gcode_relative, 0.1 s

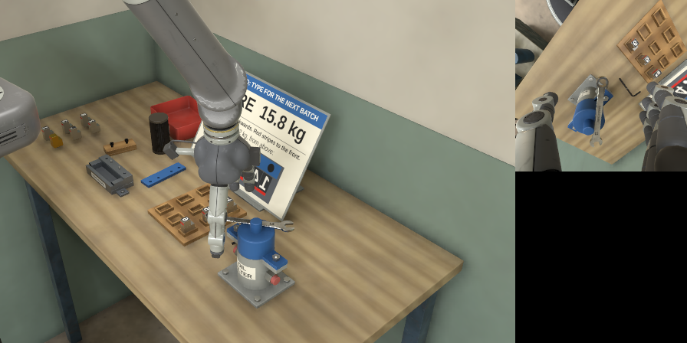R 327 -377 149, 8 6 -100, 84 53 10, 152, tips 0 -89 177, 30 87 178, 0 86 179, -30 87 179. Base. Camera -291 -983 818, 63 54 -56, 65 -76 0

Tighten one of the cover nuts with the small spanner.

G91 G1 X-0.1 Y0.0 Z-2.8 A0.0 B0.0 C0.0 S132.5
M100 (thumb) 0.0 1.9 0.0
M100 (index) 0.0 -2.3 -0.2
M100 (middle) 0.0 -2.8 0.1
M100 (ring) 0.0 -2.0 -0.2
